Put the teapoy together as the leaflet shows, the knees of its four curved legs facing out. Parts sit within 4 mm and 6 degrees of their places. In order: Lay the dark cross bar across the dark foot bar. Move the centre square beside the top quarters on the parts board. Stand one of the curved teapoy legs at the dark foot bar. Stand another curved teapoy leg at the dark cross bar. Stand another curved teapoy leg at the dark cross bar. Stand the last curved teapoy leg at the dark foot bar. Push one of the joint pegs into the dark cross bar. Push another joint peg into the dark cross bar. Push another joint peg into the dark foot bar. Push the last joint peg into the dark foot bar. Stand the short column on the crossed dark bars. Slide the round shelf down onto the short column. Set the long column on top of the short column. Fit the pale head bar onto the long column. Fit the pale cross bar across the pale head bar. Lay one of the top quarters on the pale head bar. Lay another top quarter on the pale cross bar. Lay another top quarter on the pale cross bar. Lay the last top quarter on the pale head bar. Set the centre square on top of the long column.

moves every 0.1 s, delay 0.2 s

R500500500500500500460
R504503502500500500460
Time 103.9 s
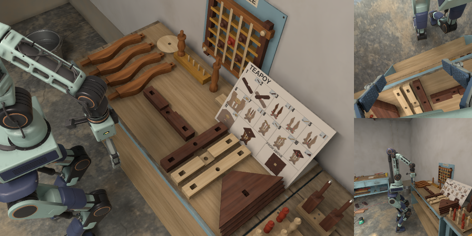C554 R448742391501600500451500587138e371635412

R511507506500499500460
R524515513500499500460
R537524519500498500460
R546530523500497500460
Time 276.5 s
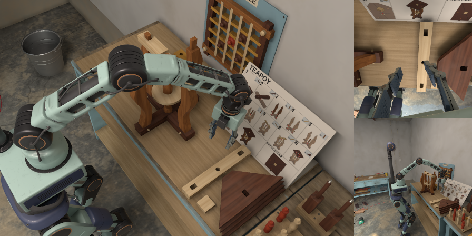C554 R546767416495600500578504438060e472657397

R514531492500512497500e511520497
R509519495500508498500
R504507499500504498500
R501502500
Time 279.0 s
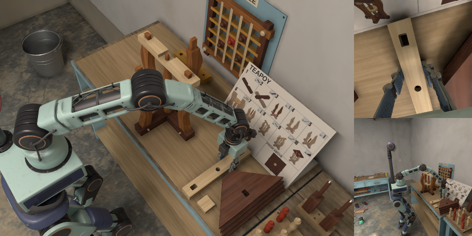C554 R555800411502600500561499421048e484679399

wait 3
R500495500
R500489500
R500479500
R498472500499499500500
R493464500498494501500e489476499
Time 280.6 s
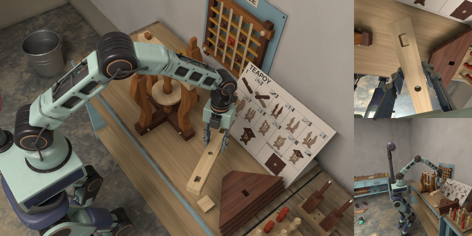C554 R537760409502598481594492466047e464648401

R468444500494457510500
R471445509496459510500
R473446519497459510500
R475448528499460510500
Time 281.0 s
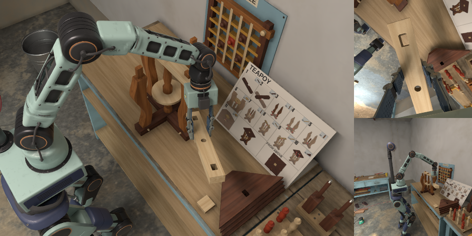C554 R522737408506596472596502528047e444632398

R477451535500461510500
R477456542501462510500
R477463547502463509500
R476469551503462509500
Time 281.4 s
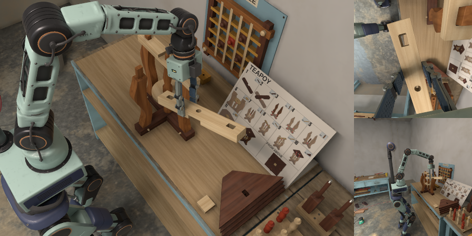C554 R510714419509596475561514578047e430625396

R474475554504460509500
R473486554505460509500e503501503
R471495555507459509500
R472503550508462508500
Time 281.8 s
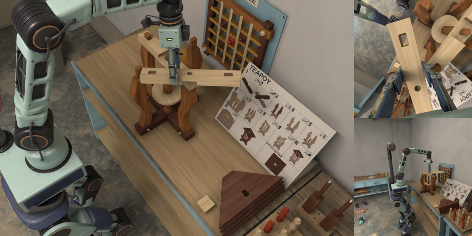C554 R500700440508598484506516599047e426624398

R474508544508467506500
R480508532506475504500
R487505520504485503500
R494502508502493501500
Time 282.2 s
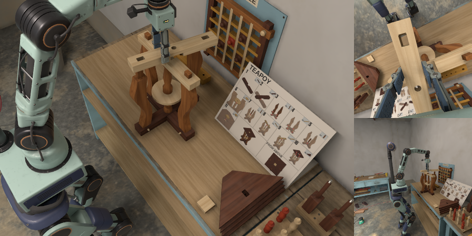C554 R488701462502600496450504586047e429625400

R499501502501498500500
hold
hold
R501501500
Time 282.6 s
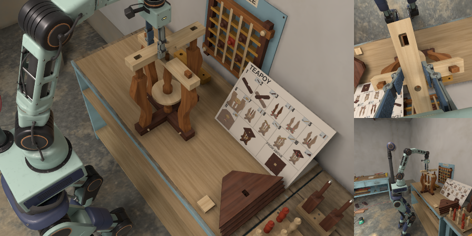C554 R485703467500600500438500578047e430626400

R500503500501501499500
R500507500
R500509500500501499500
R500509500
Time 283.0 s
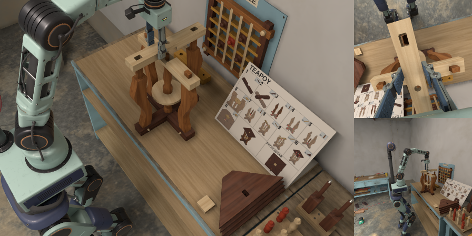C554 R485704468500600500438500579047e430626400

R500509500
R500510500
R500513500
R500515500
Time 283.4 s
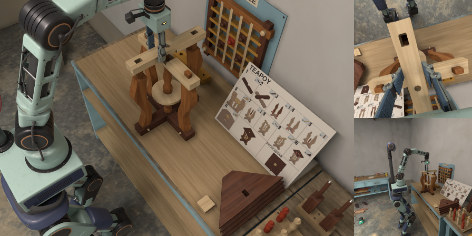C554 R485708468501600500439501579047e430626400

R500515500
R500515500
R501515500
R500512500
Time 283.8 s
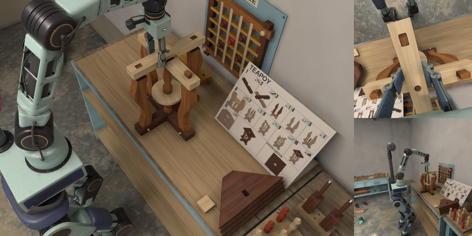C554 R485714467501600500439501579047e431626401

R500508500
hold
hold
hold
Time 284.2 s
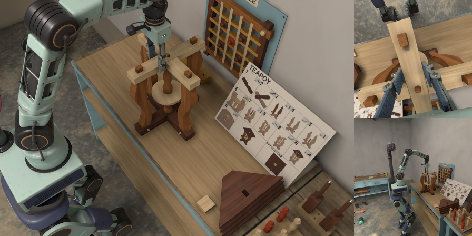C554 R485719468501600500439500579047e432627401

R501502500500500500516
R501500500
hold
hold
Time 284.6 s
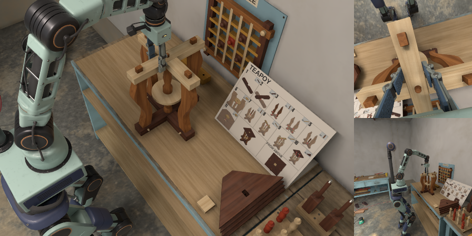C554 R485719467500600500439500579053e433627401

R499500500
hold
hold
R500495500
R500489500
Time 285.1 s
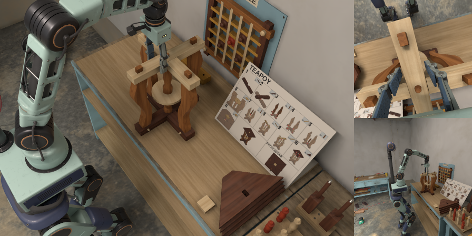C554 R485719467501600500439500579064e432627401

R500480500
R502474498500500500540
R508477489500500500540
R516486478500499501540
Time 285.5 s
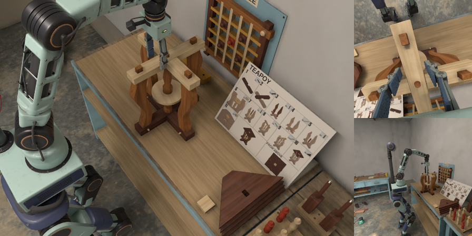C554 R485713467501600500439500579064e431626401

R525500464501498501540
R531512455501498501540e506500483
R532520449501498501540
R531525449500498502500
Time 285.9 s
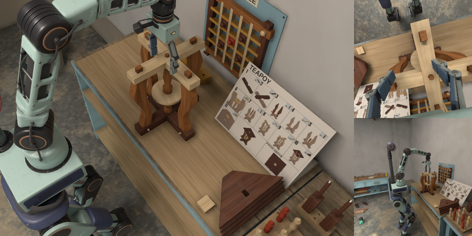C554 R491708458500600501438499578099e430625398

R529529450
R529533453
R530537455499500500500
R530540460
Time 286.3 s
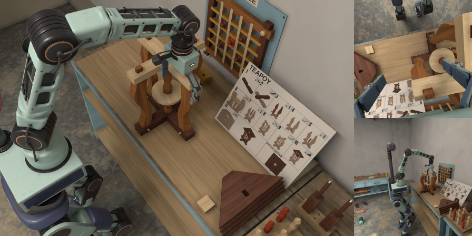C554 R506721434497600502436497577138e435627391

R533543463499501500500
R533543467499501500500
R535545469
R537546471499501499500
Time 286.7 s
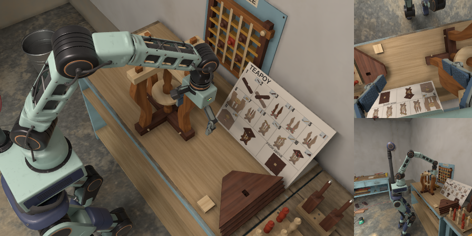C554 R520738416496600501436497577138e447633385

R538546473500502498500e535533488
R538545475e534535488
R539545475500501497500e532538490
R539543475
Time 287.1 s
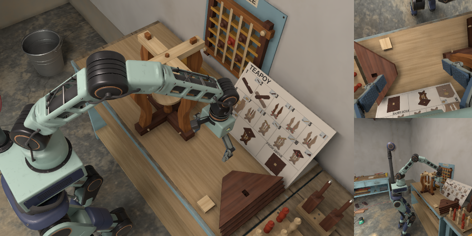C554 R536758403496600501437497578138e463646380

R535537478500501497500
R530531480500502497500
R520521487
R513512493
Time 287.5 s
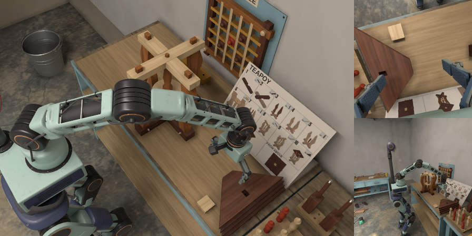C554 R551776392498600501438498579138e476664376

R507505498499500498500
hold
R500499501500500499500
hold
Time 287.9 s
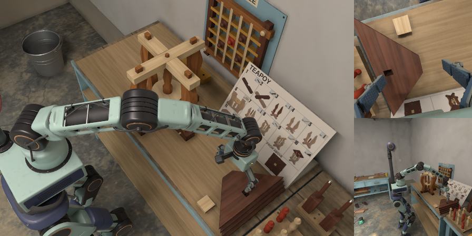C554 R556781389500600500439500579138e480671375

hold
R502501498
R504503495
R507506490
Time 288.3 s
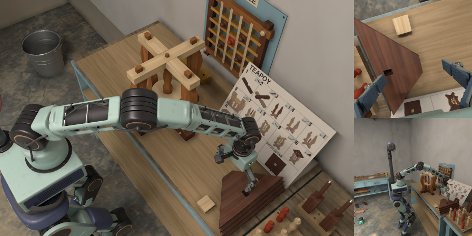C554 R556781389500600500439500579138e480671375

R510508486
R512510484500500499500
R512511486
R508511490
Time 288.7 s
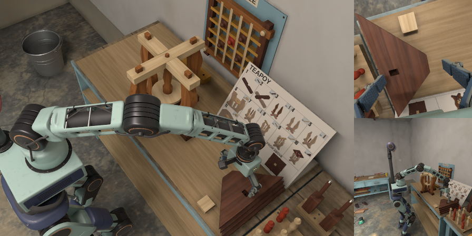C554 R559783385500600500439500579138e481675374

R504511494
R502510497
R500511499
R500509501
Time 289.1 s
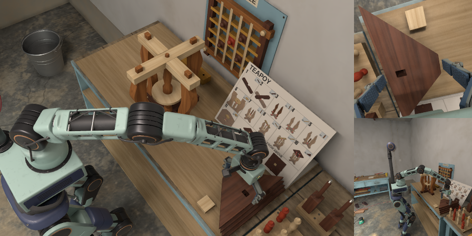C554 R563788380501600500439500579138e483681372

R500507501
hold
hold
R500500500500500500460
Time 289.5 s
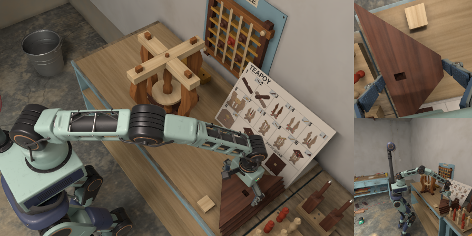C554 R563791381501600500439500579138e484683372

R500500500500500500460
R500500500500500500460
R500500500500500500460
R500500500500500500490
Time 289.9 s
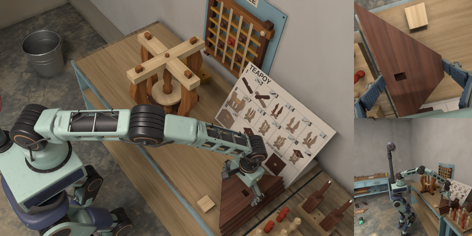C554 R563792380501600500439501579135e484683372

R500500500500500500490
R500500500500500500490
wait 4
R500496500
R500491500
R500482500
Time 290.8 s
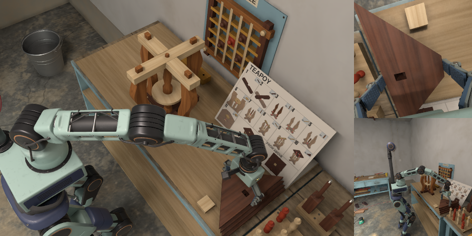C554 R563792380501600500439500579134e484683372

R500474501
R498465504
R495460509
R490455517500499501500
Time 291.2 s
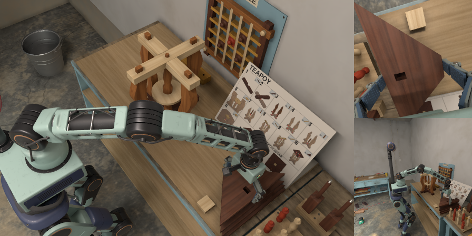C554 R563783381501600500439500579134e483679372

R485453524
R483450528500499501500e483467508
R481448530
R479448529500500501500
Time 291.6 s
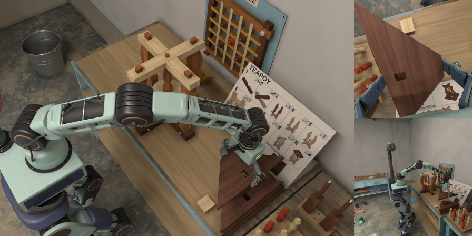C554 R558764389500600500438500579134e477666375

R478449530
R478451529
R477451530499501501500
R474452532
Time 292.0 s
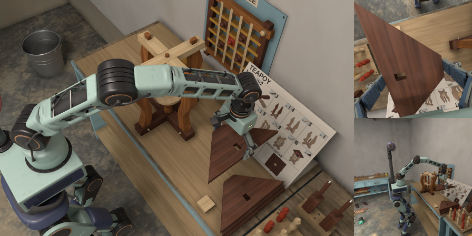C554 R548742402500600500438500579134e468652380

R473454533500501501500
R473457533501501501500
R472459535502501501500
R471463538
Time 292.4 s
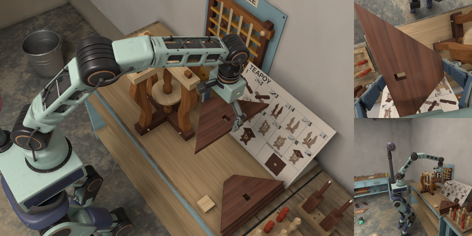C554 R537722416499600500440500580134e458641386

R470467541501500500500
R468475544501500500500e482489509
R466482546501500500500
R467494545500499500500
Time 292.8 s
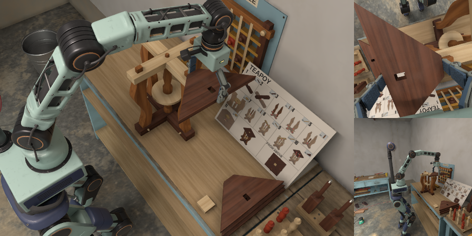C554 R524707433499600502440498580134e448634392

R470504543499498499500
R477508533499498499500
R486506519499499500500
R494503508
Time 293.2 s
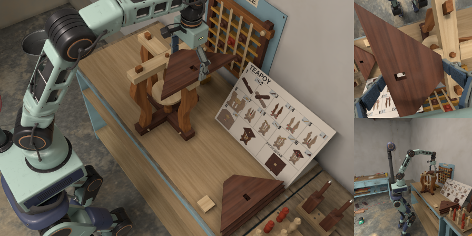C554 R511706453500600501439500579134e442631397

R499500502500499500500
hold
hold
R500501500
